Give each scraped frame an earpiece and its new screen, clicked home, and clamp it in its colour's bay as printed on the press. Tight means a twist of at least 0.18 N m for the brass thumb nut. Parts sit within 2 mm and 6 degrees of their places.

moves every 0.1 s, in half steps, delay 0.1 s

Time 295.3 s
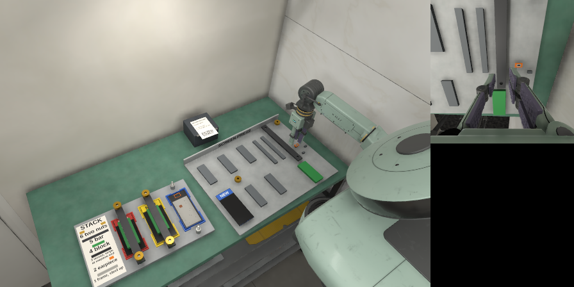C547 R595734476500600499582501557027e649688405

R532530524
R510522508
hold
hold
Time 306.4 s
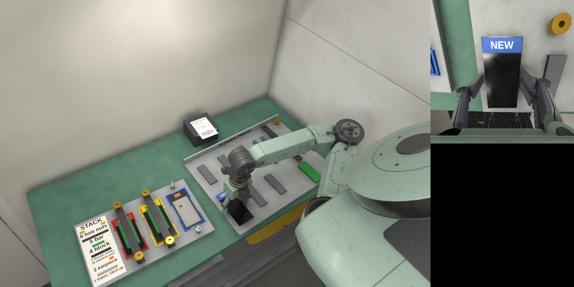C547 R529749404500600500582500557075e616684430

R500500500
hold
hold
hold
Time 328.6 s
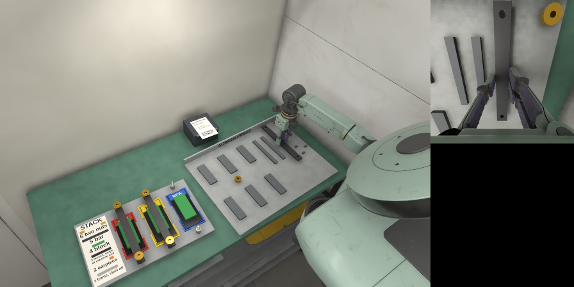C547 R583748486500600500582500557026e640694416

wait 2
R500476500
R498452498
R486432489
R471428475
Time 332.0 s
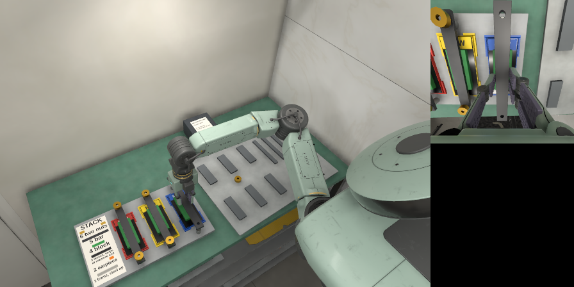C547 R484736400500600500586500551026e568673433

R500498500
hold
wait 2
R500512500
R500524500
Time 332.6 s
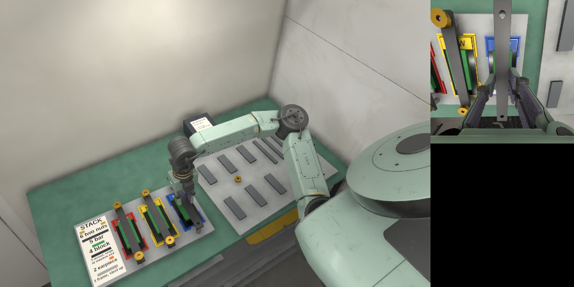C547 R484736400500600500586500551026e568673433

R500526500
R500520500
R502518500
R502518500
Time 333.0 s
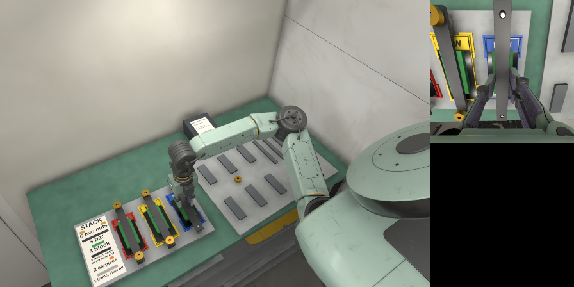C547 R484741400500600500586500551026e568675434

R500510500
hold
hold
hold
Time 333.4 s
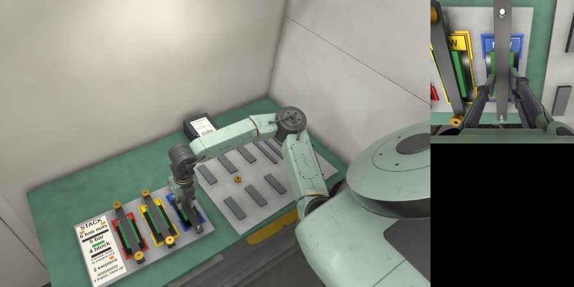C547 R484743400500600500586500551026e568677434

R500500500500500500508
hold
hold
hold
hold
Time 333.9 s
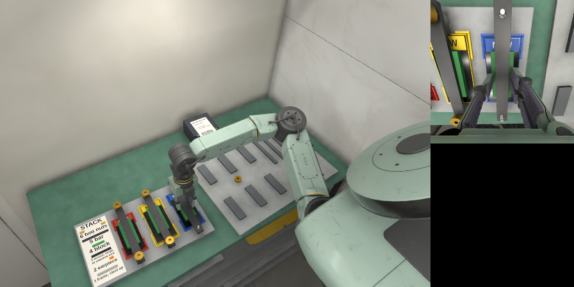C547 R484743400500600500586500551034e568677434

hold
R502476502500496500500
R507454506500488500500
R519450515500468500500
R534466522500446500500
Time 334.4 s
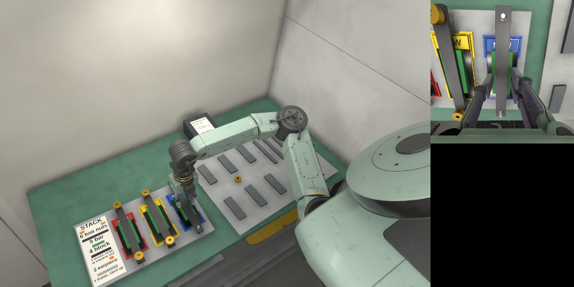C547 R484738401500600500584500554034e569675434

R539484527500434500500
R541492528500430500500
R541496528500428500500
R541496528500430500500
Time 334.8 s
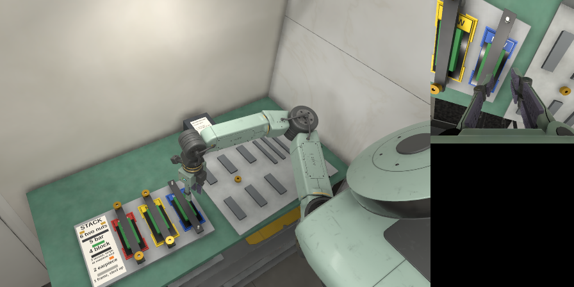C547 R492734406500600500553500585034e578677435

R541498528500428498500
R541498528500428498500e542530505
R541498528500430500500
R542498530500428500500
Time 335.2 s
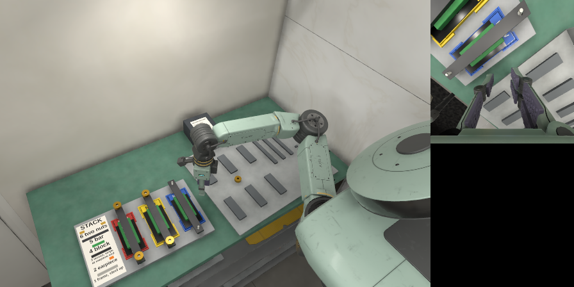C547 R501733412500600500505500600034e587682436

R540500530502428500500
R539500527502430500500e543506493
R541500528500430500500e548490488
R541500528500430498500
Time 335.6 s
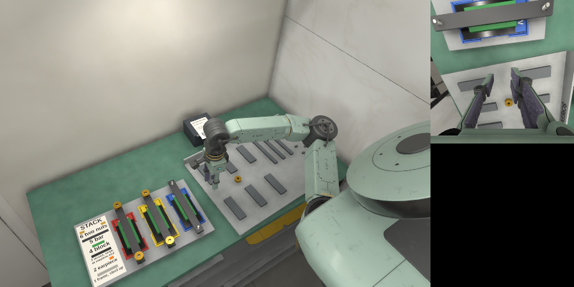C547 R509733418499600500454500589034e597686436

R541502528500430498500
R541504528500430500500e546494486
R541504528500430500500e547488484
R543502528500428500500
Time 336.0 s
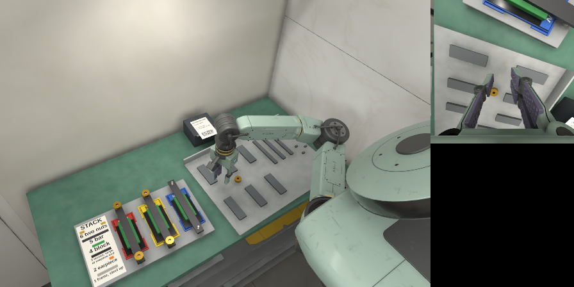C547 R518733424500600500417500556034e607687433

R541504528500428500500e542506485
R539504527502430500500e541490481
R541502528502430498500e541498483
R539506527500432498500
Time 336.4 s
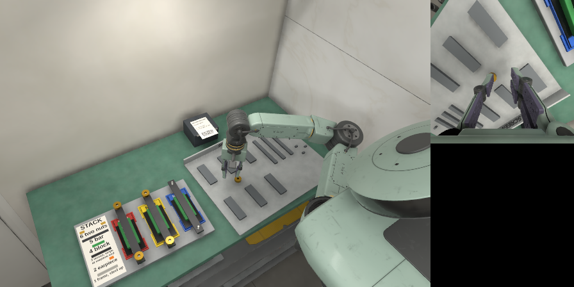C547 R527734430500600500400500507034e617686430

R532516524500446500500
R519524515500464500500
R509518504500482500500
R504508501
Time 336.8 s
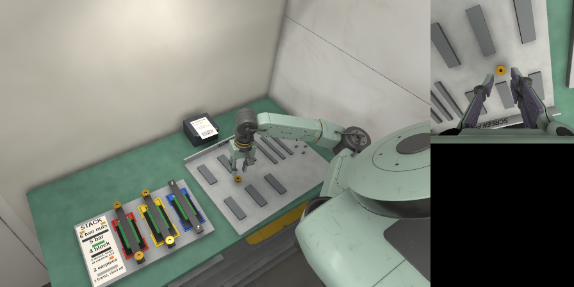C547 R533737434500600500405500468034e622691427

hold
hold
hold
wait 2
R500508502500486500500
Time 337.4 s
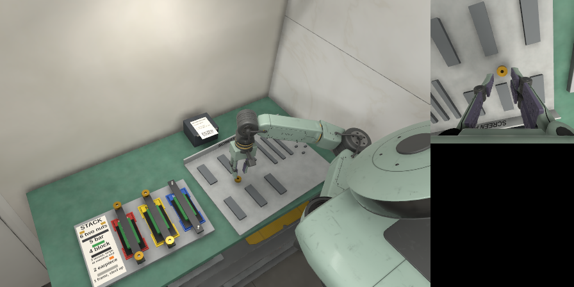C547 R534738434500600500406500466034e623692427

R500516502500474500500
R500522500500470500500
R500526500500472500500
R500530500500482500500
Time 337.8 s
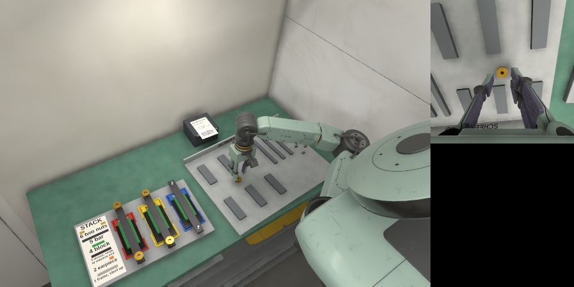C547 R534741435500600500413500450034e623694427

R500530500
R500528500
R502522500
R502512500
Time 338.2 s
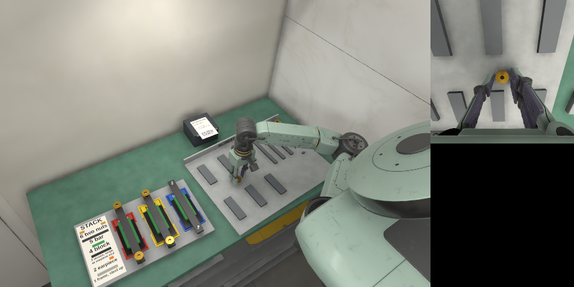C547 R534747435500600499416500446034e623697427

R500504500
hold
hold
R500500500500500500490
hold
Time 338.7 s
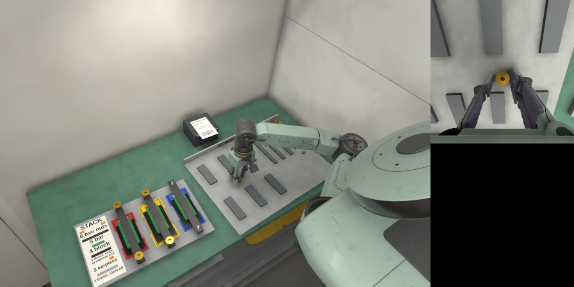C547 R534748435500600500416500446034e624698427

hold
hold
hold
hold
R500476500
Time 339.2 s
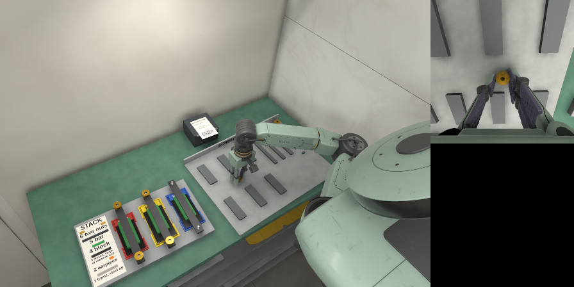C547 R534748435500600500416500446026e624698427

R500450498
R495428493502496500500e492442498
R489418485500490500500e491422496
R477418466500478500500e475428501
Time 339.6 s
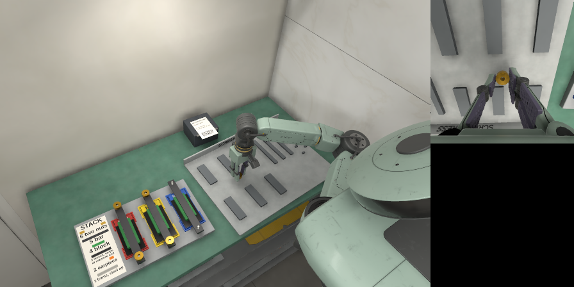C547 R534740434500600500417500445026e623692427

R466432449500468500500
R461458444500464500500
R463476447500466500500
R468488452500468500500
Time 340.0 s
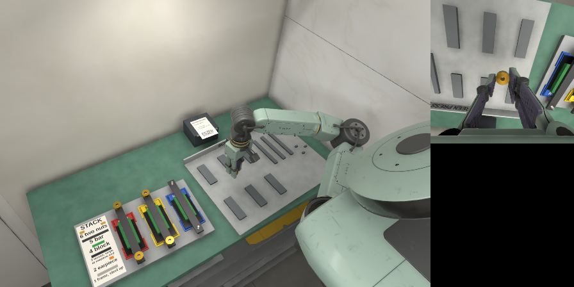C547 R527725425500600500429500429026e617681428

R469494454500470500500
R460498442498462500500
R449498427498454500500
R443498415500446500500
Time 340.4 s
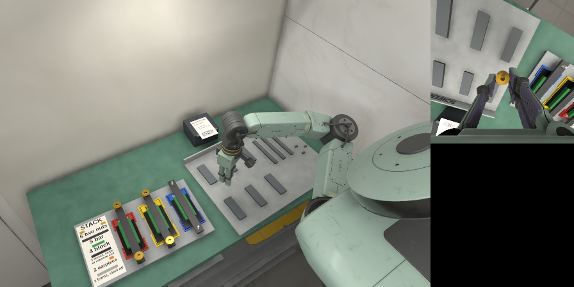C547 R520724414500600500449500414026e607680432

R441500409500442500500
R441504409500442500500
R440506411500442500500
R440508411500442502500
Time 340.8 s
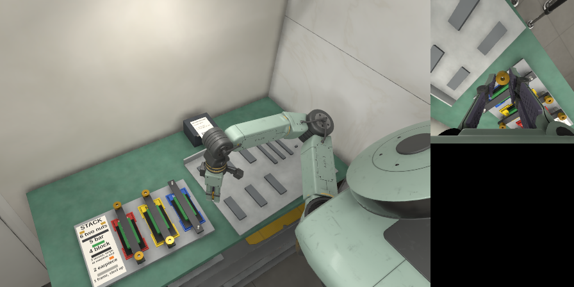C547 R508724396500600501487501401026e587679435

R446510420498450502500
R460518442498464500500
R476524468500480500500
R490516488500492502500
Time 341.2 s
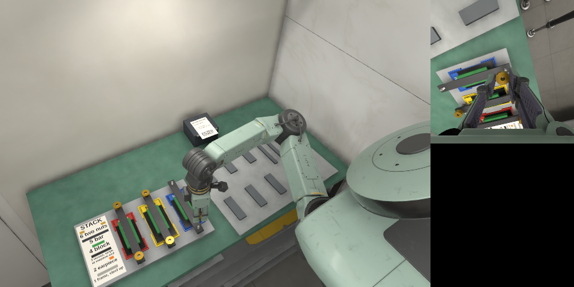C547 R497726379501600500523500403026e566680435

hold
hold
hold
hold
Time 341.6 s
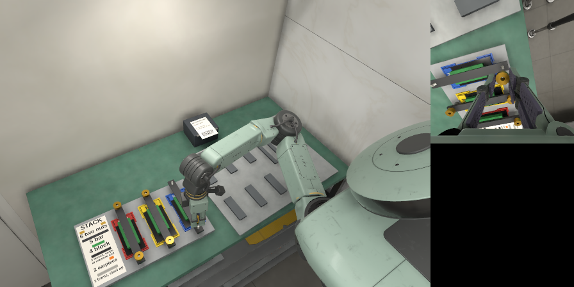C547 R495728378500600500527500404026e564681435

hold
R506516501
R510532502
R508538502e509512504
R504532501
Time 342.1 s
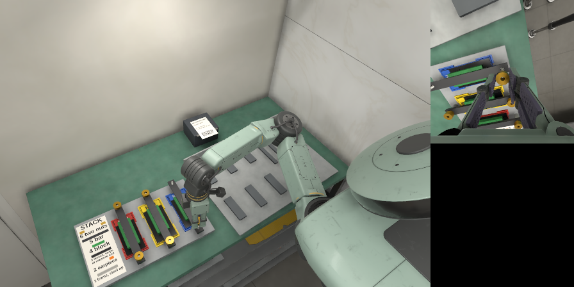C547 R496732378500600500526500404026e566683435

R500522500
R500516500
R500512500
R500512500
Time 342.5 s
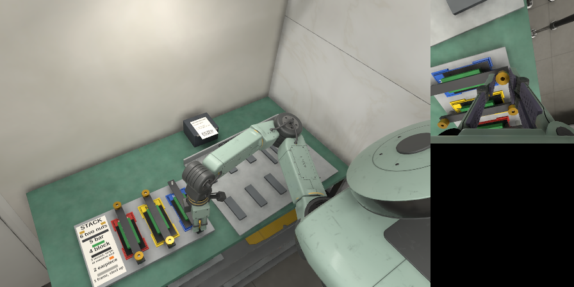C547 R497737378500600500526500404026e566685436

hold
R500502500500500500497
hold
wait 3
R500502502500546500500
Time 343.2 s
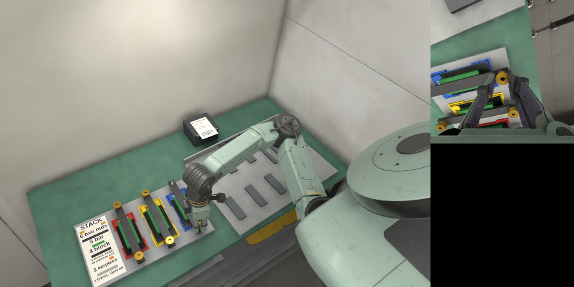C547 R497738378500600500526500404026e566686436

R500502502500592500500
R500502502500612500500
R500502502500616500500
R500502502500618500500
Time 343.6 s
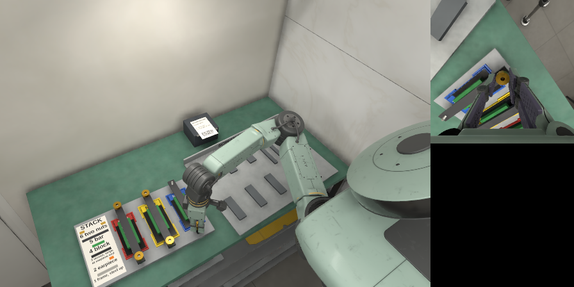C547 R497739378500600500476500403026e567681435

R500502502500616500500
R500502500500618500500
R500502500500616500500
R500502500500618500500e503488497
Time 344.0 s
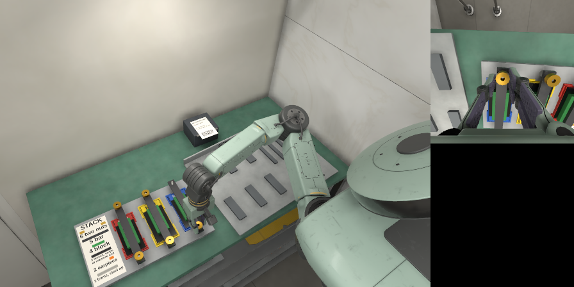C547 R497739378500600500412500453026e569674433

R500502502500614500500
R500502500500616500500e500508502
R500502500500614500500e500502500
R500502500500616500500e500506502
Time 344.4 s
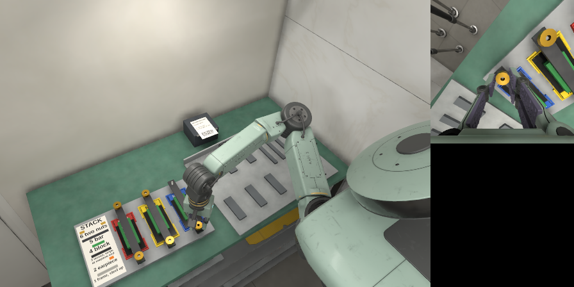C547 R497739378500600500406500534026e569671433

R500502500500618500500e498500500
R500502500500616500500e500498500
R500502500500616500500e498500500
R500502500500616498500e498492498
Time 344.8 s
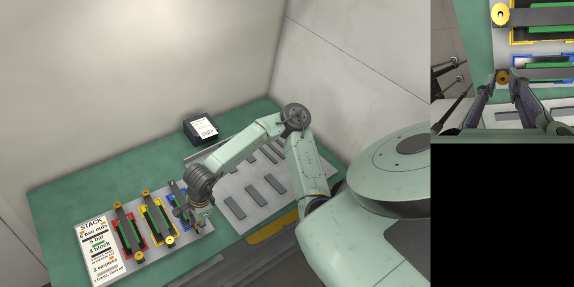C547 R497739378500600500462500592026e569671433

R500502500498616500500e498508502
R500502502498614500500e500502500
R500502502500618500500e500506502
R500502502500616498500e498500500
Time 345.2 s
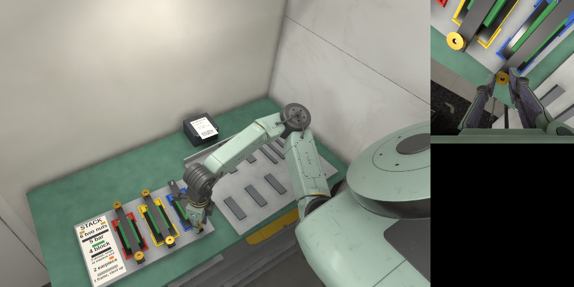C547 R497739378500600500543501590026e569671433

R500502502500616500500e498496498
R500502502500616500500e498504502
R500502502500616500500
R500502502498614500500e504476491
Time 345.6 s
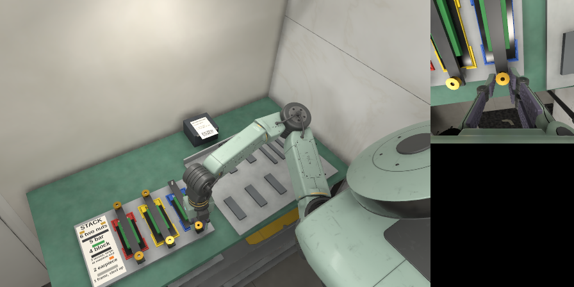C547 R497739378500600500596500528026e569671433

R500502502500608500507e504480493
R500502500500572500500
R500500500500522500500
R500498500500460500500e496520507
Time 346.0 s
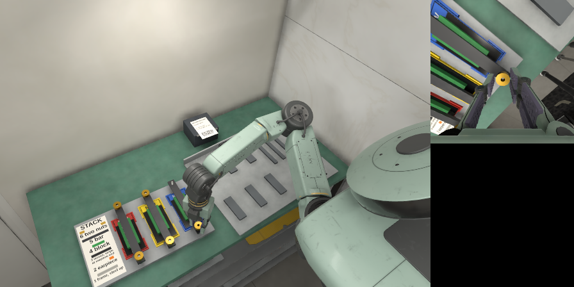C547 R497739378500600500591500459033e570668431

R500500500500412500500
R500502500500388500500
R500500500500384500500
R500500498502386500500e490542510
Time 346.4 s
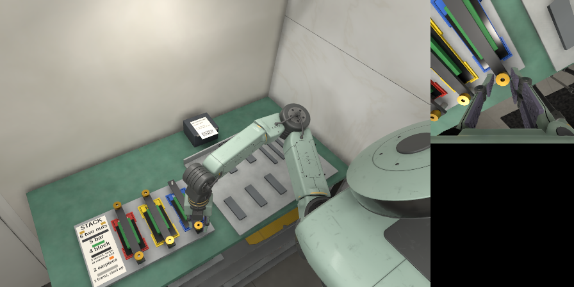C547 R497739378500600500600500508033e569674433

R500500498502384500500
R500500500500384500500
R500500500500384500500
R500502500500384500500e492540506
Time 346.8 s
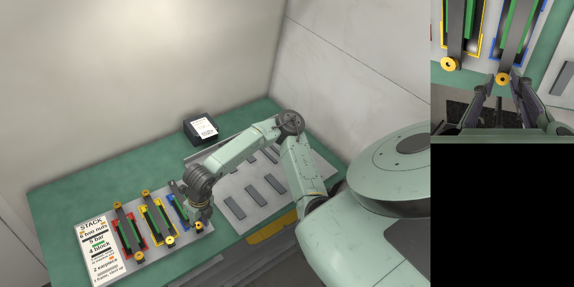C547 R497739378500600500561500579033e567682435

R500502500500384500500
R500500500500386500500
R500500500502384500500
R502500500502386500500
